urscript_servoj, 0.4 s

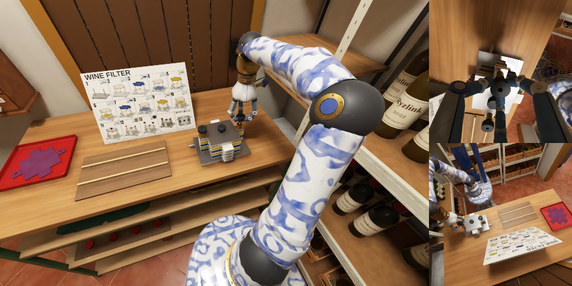R joints 59 28 65 85 -26 83 -160, 500 -116 161, -1 0 -100, -97 25 1, 28, tips 0 -22 145, 18 10 145, -21 12 146. Torso joints 421. Base. Camera 16 129 594, 65 -18 -74, -27 -96 0
servoj([1.0370, 0.4922, 1.1265, 1.4827, -0.4460, 1.4522, -2.7908])
rq_move(205)
set_thumb([0.000, -0.022, 0.145])
set_index([0.018, 0.010, 0.145])
set_middle([-0.021, 0.012, 0.146])
set_torso([0.421])
set_base([0.000, 0.000, 0.0000])

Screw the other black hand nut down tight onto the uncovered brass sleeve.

servoj([1.0374, 0.4970, 1.1220, 1.5037, -0.4507, 1.4296, -2.7857])
rq_move(232)
set_thumb([0.000, -0.008, 0.139])
set_index([-0.002, 0.002, 0.135])
set_middle([0.000, 0.000, 0.134])
